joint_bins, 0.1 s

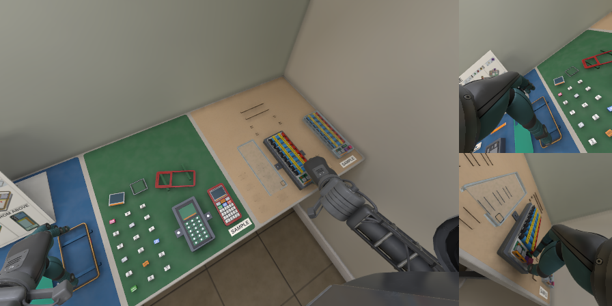R joints -53 13 3 135 -37 -52 23, 255 -390 867, 1 -55 -83, 99 -11 8, 10, tips 15 29 125, 15 64 125, 6 44 74, -10 40 66. L joints -31 46 9 142 26 -71 32, 368 312 980, 0 1 -100, -100 0 0, 96, tips 15 12 123, 21 -106 124, 4 -106 125, -13 -107 122. Torso joints 452. Base. Camera 184 50 1499, 39 -30 -87, -51 -86 7

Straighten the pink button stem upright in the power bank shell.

129 128 128 127 127 128 128 26 128 128 128 128 128 128 128 128 128 128 128 128 128 128 128 128 128 128 128 255 128 128 128 128 128 128 128 128 128 128 128 128 128 128 128 128
